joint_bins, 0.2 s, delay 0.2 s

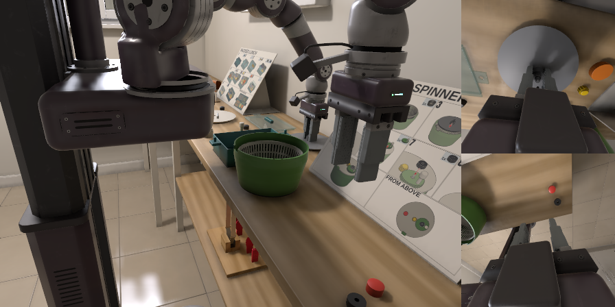R joints 30 4 33 122 0 21 -28, 293 -321 191, 1 0 -100, -4 -100 0, 45. L joints 1 69 12 59 0 39 -1, 572 201 26, 0 0 -100, 1 -100 0, 23. Torso joints 828. Base. Camera 9 -627 364, 29 87 -39, 95 -31 2

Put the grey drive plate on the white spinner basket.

128 128 128 128 128 128 128 123 127 107 131 144 128 130 129 0 128 128 128 128
